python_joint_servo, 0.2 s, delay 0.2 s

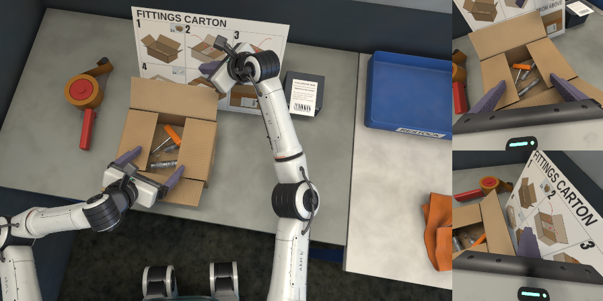R joints 90 15 -52 37 -100 76 -32, 743 -113 175, 44 51 -74, 76 -65 0, 0. L joints 71 28 -58 122 -129 93 51, 499 25 119, 60 -31 -74, -46 -89 0, 122. Torso joints 210. Base. Camera 268 -148 995, 27 -1 -96, -6 -100 0
right.servo_j([1.569, 0.259, -0.904, 0.645, -1.737, 1.324, -0.561])
right.gripper.move(0.000)
left.servo_j([1.243, 0.483, -1.020, 2.130, -2.257, 1.631, 0.892])
left.gripper.move(0.122)
torso.move(0.210)
base.move(0.000, 0.000, 0.000)

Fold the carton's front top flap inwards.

right.servo_j([1.486, 0.321, -0.915, 0.797, -1.750, 1.289, -0.490])
left.servo_j([1.240, 0.487, -1.019, 2.127, -2.250, 1.627, 0.886])
